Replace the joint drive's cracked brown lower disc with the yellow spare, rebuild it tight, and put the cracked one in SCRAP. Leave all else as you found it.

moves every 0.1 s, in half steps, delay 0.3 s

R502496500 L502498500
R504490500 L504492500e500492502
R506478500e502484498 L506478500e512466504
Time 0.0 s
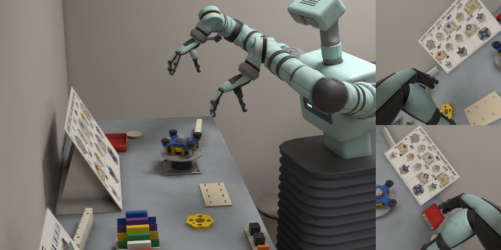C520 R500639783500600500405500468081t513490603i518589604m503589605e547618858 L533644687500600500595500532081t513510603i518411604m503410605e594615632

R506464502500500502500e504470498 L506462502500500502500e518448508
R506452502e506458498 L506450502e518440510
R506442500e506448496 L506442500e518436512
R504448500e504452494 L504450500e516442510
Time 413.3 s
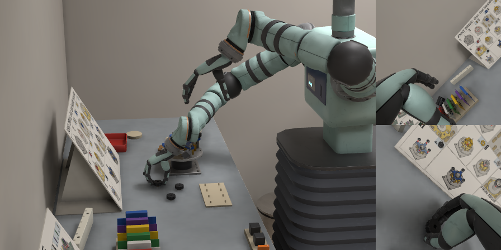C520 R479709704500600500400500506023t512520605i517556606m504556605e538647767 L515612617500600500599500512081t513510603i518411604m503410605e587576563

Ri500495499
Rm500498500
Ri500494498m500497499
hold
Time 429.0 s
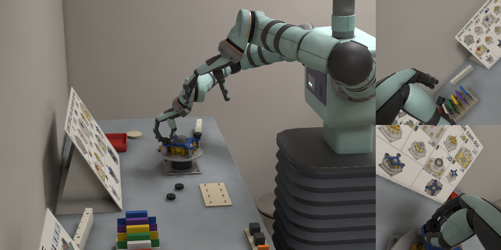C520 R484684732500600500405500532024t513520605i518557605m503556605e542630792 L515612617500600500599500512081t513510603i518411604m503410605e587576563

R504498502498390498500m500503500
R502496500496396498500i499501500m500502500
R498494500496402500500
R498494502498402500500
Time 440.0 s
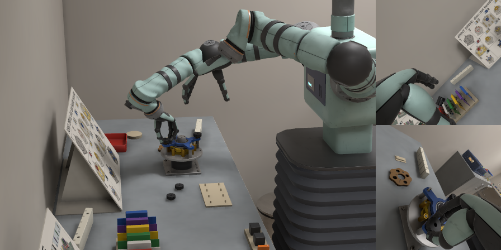C520 R484684732500600501588500547018t510524604i519556605m503555604e523617754 L515612616500600500599500512081t513510603i518411604m503410605e587576563

R504498504500606500500t506513497i497491498m500499500e528542575
R504498504500606500500t506509498i498493498m500501500
R504496506498608500500t505508498i499495499
R504496504498608502500t504506499i499496499m500502501
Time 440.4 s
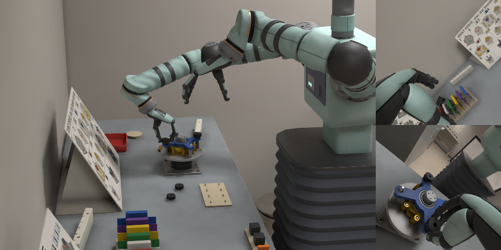C520 R484684732500600501594500467019t511523604i519556605m504554604e526623765 L515612617500600500599500512081t513510603i518411604m503410605e587576562

R504498504498608502500t504508498i499494498m500500501
R504496504498608502500t504513496i499491497m500498499
R504496504498608502500t504520494i499486496m500494498
R504498502498606502500t504523492i499483495m500493497
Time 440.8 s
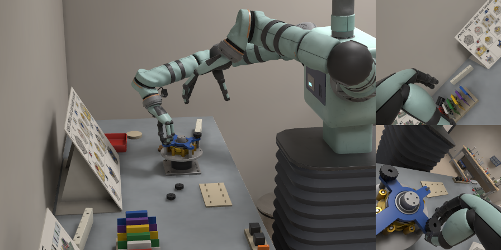C520 R484684732500600501531501405022t512522604i518557605m503556605e537625786 L515612617500600500599500512081t513510603i518411604m503410605e587576562

R504498502498602502500t505527489i499479493m501492497
R506496500498596502500t504525490i500480493e519472528
R508498498498592500500t503524491m501494498e516506514
R506498498498590500500t503522492i500483495e512534502
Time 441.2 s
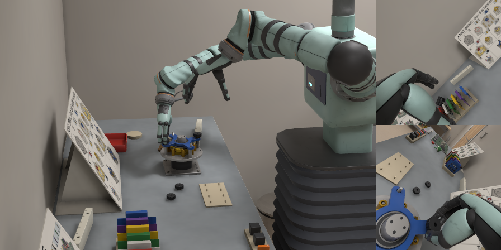C520 R484684733500600502462502408020t513524604i517558605m503555604e545619799 L515612617500600500599500512081t513510603i518411604m503410605e587576563

R504496498498596502500t504519494i499485496m500495498
R504496498500602504500t505515495i498488496m500496498
R504496498502606502500t504512497i498489497m500497499
R502496498502608502500t504509498i499491498m500498500
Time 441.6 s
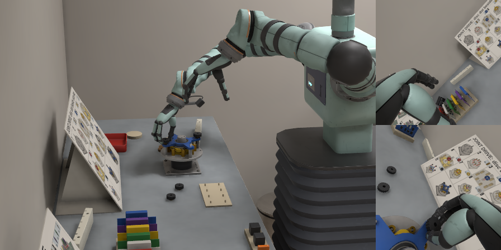C520 R484684733502600500407501463020t512524604i519557605m503555605e548624800 L515612617500600500599500512081t513510603i518411604m503410605e587576563

R500496498502588504500t502511497i499488497m500498499
R502496498502544504500t502514496i499488497
Rt502513496i499489497
Rt503513496
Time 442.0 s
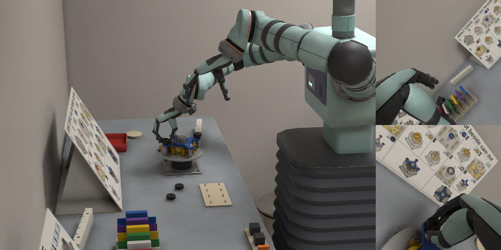C520 R485684732501600500405501531021t513523605i518557605m503555605e542632790 L515612617500600500599500512081t513510603i518411604m503410605e586576563

Rt504516495i499487496m501497499
Rt504518494i499486496m501496499
Rt504519494i499485496
R500496498t503517495i500486496m500497499
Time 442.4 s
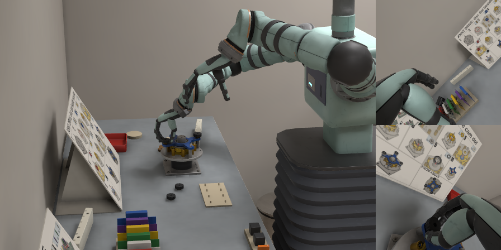C520 R485684732499600500409499541020t513523604i518557605m503555604e541633789 L515612617500600500599500512081t513510603i518411604m503410605e587576563

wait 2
R500496498500496500500t502510498i499493498m500498499
R500496498500490500500t500501500i499499500m501500500
R500496498500476500500t500499500i500501500m500501500
R500496500500458500500t500499500i500502500m500502500
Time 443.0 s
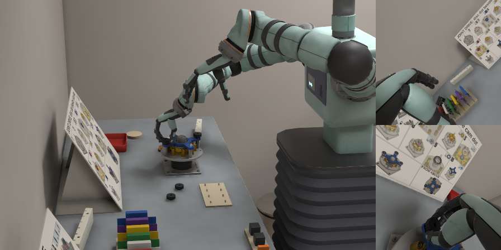C520 R484684732500600500408499540020t512523604i518557606m503555604e541633789 L515612617500600500599500512081t513510603i518411604m503410605e587576563

R502496500500430498500t500499500i500502500m500502500
R504498502500404498500t500498500i500503500m500503500
R504498502498394500500t500496499i500504499m500505500
R502496504498392500500t500496500i500503500
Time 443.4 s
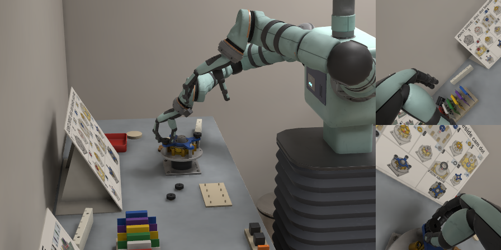C520 R484684732500600501401500517025t513520605i518559606m503557605e545630794 L515612617500600500599500512081t513510603i518411604m503410605e587576563

R500496504498396500500t500498500i500501500
R498496502498402500500
R498494502498400500500
R498494500498396498500
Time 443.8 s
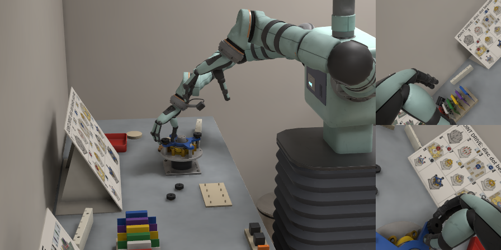C520 R485684732501600502419502441033t512517604i518563605m503561605e548621801 L515612617499600500599501512081t513510603i518411604m503410605e587576563

R502496498496392498500
R502496498496392498500
R502496498498392498500
R504496496500390500500
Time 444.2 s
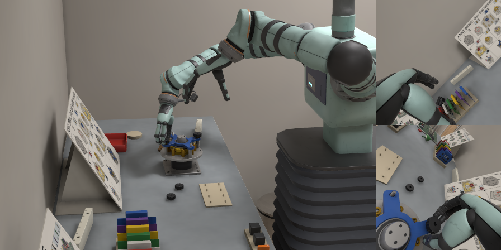C520 R484684733500600502483502402033t512517605i518562605m503562605e542624795 L515612617500600500599500512081t513510603i518411604m503410605e587576563

R504496496502392500500
R502496498502392500500
R502496500502392500500
R504496500504392500500
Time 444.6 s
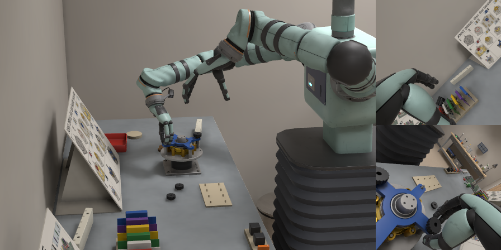C520 R484684732499600499560500420033t512517605i518562605m503562605e531626776 L515612617500600500599500512081t513510603i518411604m503410605e587576563

R504494500504392500500
R504494500504392502500e487488448
R502496500502390502500e491480472
R502498502502390500500e494478492
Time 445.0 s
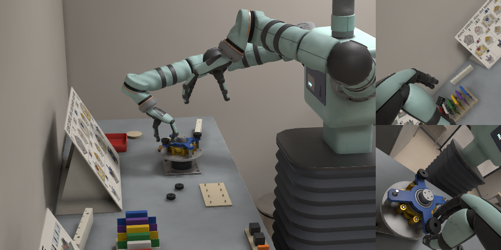C520 R484684732500600499599500489033t512517605i518562605m503562605e525625757 L515612617500600500599500512081t513510603i518411604m503410605e587576563

R504496502502394500500e496480510
R504496502502396500500e499486522
R504496502500430500500
R504498500500474500500
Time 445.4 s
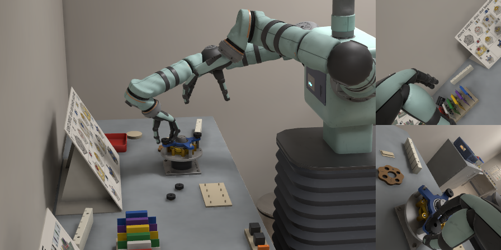C520 R484684732500600500568500573033t512517605i518562605m503562605e524620756 L515612617500600500599500512081t513510603i518411604m503410605e587576563

hold
R500498502
Rt500503500i500498500m500499501
Rt500506500i500495500m500496501
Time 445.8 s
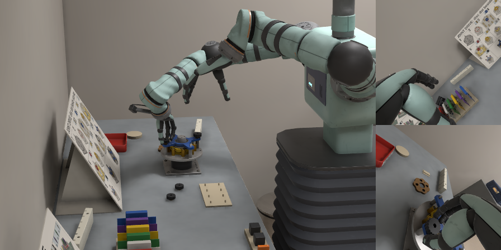C520 R484684732500600500542500591033t512517605i518562605m503562605e524619759 L515612617500600500599500512081t513510603i518411604m503410605e587576563

Ri500495500
R504496502500504500500t500504500i500495500m500494500
R504498502500508500500t501511497i500493498m501496498
R502498500500522500500t503529488i499482493m501491496
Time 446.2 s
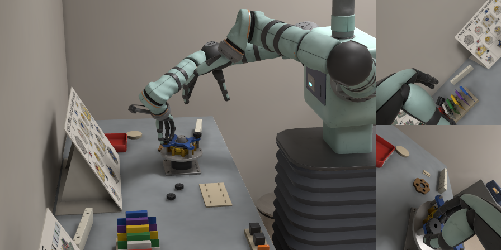C520 R484684732500600500542500591025t513521605i518559606m503559606e524619759 L515612617500600500599500512081t513510603i518411604m503410605e587576563

R502496500500538500500t505540478i499474488m501488494
R502496502500564500500t505537480i499475489
R504496502498592500500t505536481m500488495
R504496502500604502500t505533484i499477491m500489496
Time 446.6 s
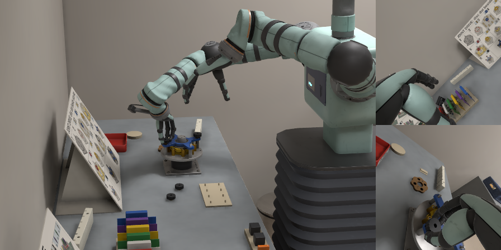C520 R484684732500600501553500585020t513524604i518557605m504556605e524618757 L515612617500600500599500512081t513510603i518411604m503410605e587576563

R504496502500606502500t504529487i500480493m500491497
R504496500498606500500t502523491i502483495m501493498e504514520
R504496498498606500500t499518494i503487497m501495499e513530546
R504498500500606500500t499514496i500490497m501497499e524542569
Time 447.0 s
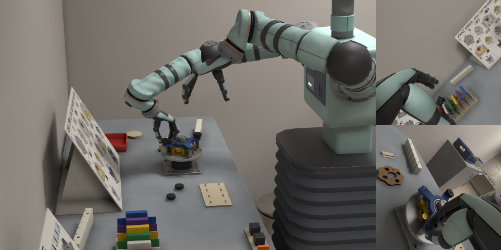C520 R484684732500600501595500531020t514524604i514557605m503556604e523618755 L515612617500600500599500512081t513510603i518411604m503410605e587576563

R504498502500606500500t499510497i499493498m500499499e532540585
R504496502498606500500t499507498i499495499m500499500
R502496500498606502500t500509498i500494499
R502496500500606502500t502515496i499490497m500496499
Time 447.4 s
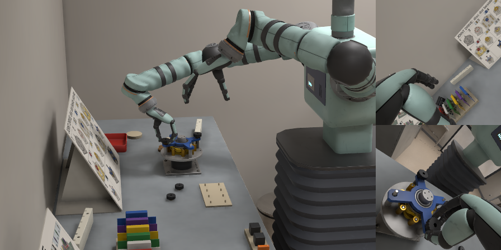C520 R484684732500600501588500452021t513523604i518557605m503556605e528625769 L515612617500600500599500512081t513510603i518411604m503410605e587576563

R502498500498606502500t503523492i499485495m501494498
R502498500498606502500t502522493
R502498502500606502500i499486496
R502498502500600502500t502521493
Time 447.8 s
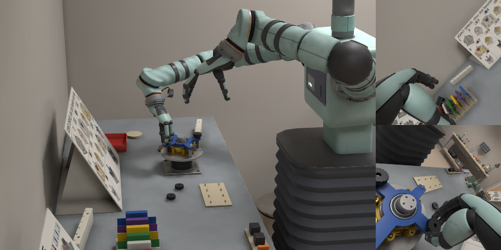C520 R484684732500600502525501403021t512523604i518557605m503556605e539626790 L515612617500600500599500512081t513510603i518411604m503410605e587576563

R502498500498594502500t503519494i498487496
R502498498498592500500t503516495i498488497
R504498498498592500500t502515496i498490497m500496499e512522504
R502498500500594502500t502513496i499491497
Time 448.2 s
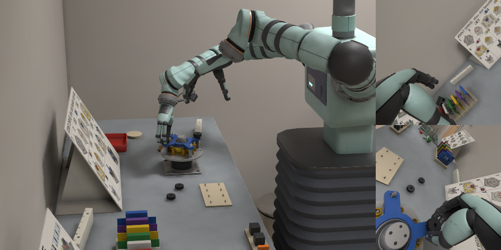C520 R484684732500600502441501419020t512524604i519557605m504556605e547620800 L515612617500600500599500512081t513510603i518411604m503410605e587576563

R502498500500602502500t503512497i499492498m500497499
R502498500500606502500t503511497
R500498500502608502500t503513497i499491498m500496499
R500498500502594500500t503514496i499490497
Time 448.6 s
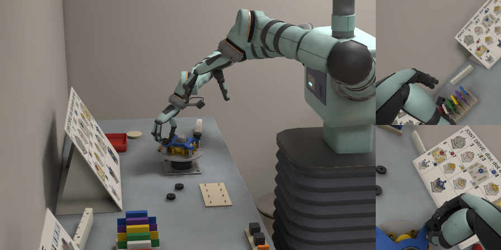C520 R484684732501600500405501469021t512523604i519557605m504556605e547626799 L515612617500600500599500512081t513510603i518411604m503410605e587576563

R500496500502552500500
R502496500504516500500t502513496i499492497m500497499
Rt503513497i499492498
hold
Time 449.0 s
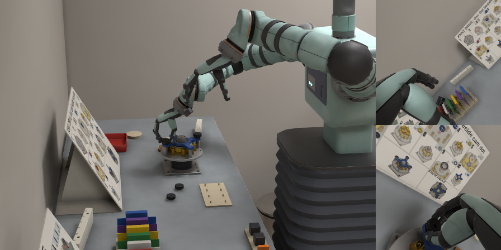C520 R484684732500600499408500539021t512523605i518556605m503556605e542634789 L515612617500600500599500512081t513510603i518411604m503410605e586576563

Rt502509498i499495499m500498499
R502498502500496500500t500502500i500498500m500499500
R502498502500488500500t500499500i500501500m500501500
R502498502500472500500t500499500m500502500
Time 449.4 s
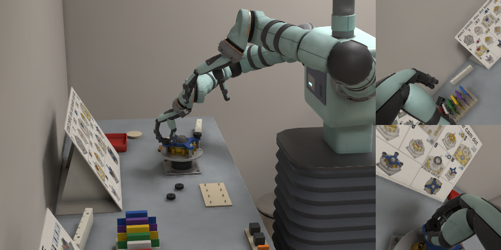C520 R484684732500600500409500541021t512523605i518557605m503556605e542634788 L515612617500600500599500512081t513510603i518411604m503410605e587576563

R502498502500452500500t500498500i500502500m500502500
R502498502500424500500t499498500i500502500m500503500
R502498502500402500500t500495500i500504500m500504500
R504498502500392498500t500496500
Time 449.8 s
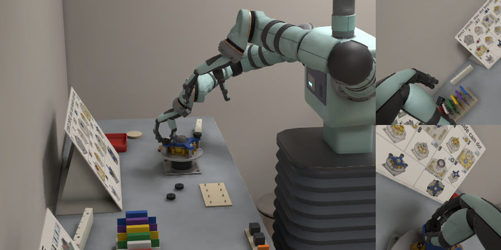C520 R484684732500600500404500526025t512520605i518558606m503557605e544632792 L515612617500600500599500512081t513510603i518411604m503410605e587576563

R502496502498392498500t501498500
R500494502498398500500m501501500
R498494502498402500500i499500500
R498494502498400500500
